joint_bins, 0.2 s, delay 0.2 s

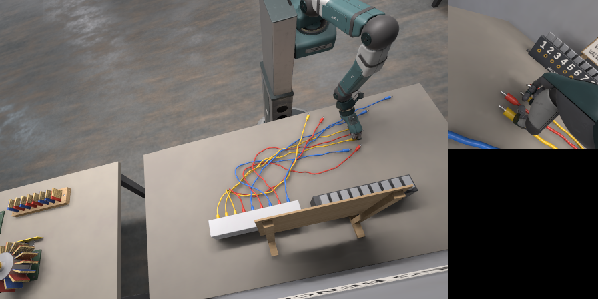R joints 76 70 124 -53 12, 179 -386 825, 13 -1 -99, 8 -100 2, 4, tips 17 33 106, 18 61 108, 7 43 74. Torso joints 817. Base. Camera -331 -909 2004, -9 45 -89, 97 -16 -18

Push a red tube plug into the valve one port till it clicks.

128 128 128 128 128 0 128 130 127 128 127 128 128 128 127 128 128 128 128
